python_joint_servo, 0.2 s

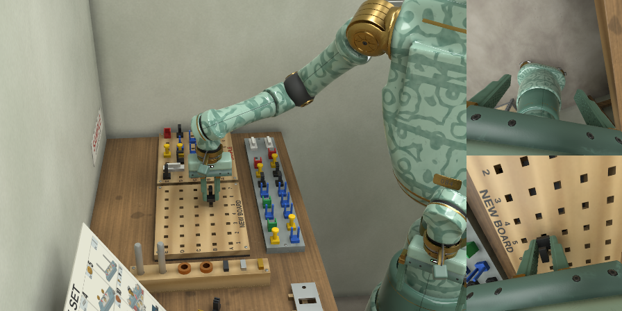R joints -19 38 29 92 78 -108 -23, 235 -566 857, 0 0 -100, 59 -81 0, 21. L joints 14 -3 -35 102 65 -149 98, 346 42 899, 0 0 -100, 0 -100 0, 110. Torso joints 441. Base. Camera 1315 165 1774, -73 -45 -52, -52 85 0
right.servo_j([-0.334, 0.667, 0.507, 1.612, 1.360, -1.884, -0.396])
right.gripper.move(0.021)
left.servo_j([0.252, -0.056, -0.618, 1.781, 1.141, -2.602, 1.713])
left.gripper.move(0.110)
torso.move(0.441)
base.move(0.000, 0.000, 0.000)

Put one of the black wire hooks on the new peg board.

right.servo_j([-0.330, 0.665, 0.500, 1.605, 1.350, -1.878, -0.399])
right.gripper.move(0.000)
